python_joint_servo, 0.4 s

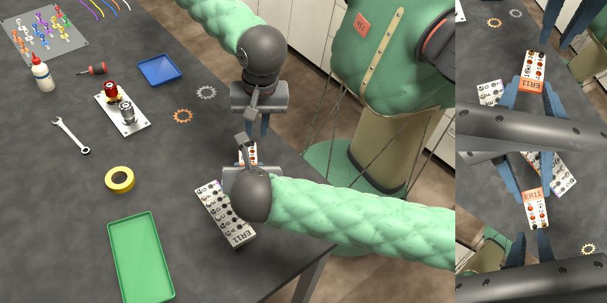R joints 102 14 -85 105 -77 94 -150, 616 169 1016, -1 0 -100, 88 -47 -1, 20. L joints 110 60 -111 109 147 -70 98, 661 219 965, -35 -68 -64, -89 45 0, 39. Torso joints 521. Camera 948 667 1672, -29 -56 -78, -89 46 0
right.servo_j([1.779, 0.236, -1.484, 1.833, -1.337, 1.646, -2.612])
right.gripper.move(0.020)
left.servo_j([1.916, 1.048, -1.937, 1.906, 2.570, -1.230, 1.712])
left.gripper.move(0.039)
torso.move(0.521)

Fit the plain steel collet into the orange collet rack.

right.servo_j([1.817, 0.306, -1.450, 2.020, -1.280, 1.637, -2.487])
left.servo_j([1.899, 0.998, -1.947, 1.760, 2.593, -1.236, 1.690])
left.gripper.move(0.000)
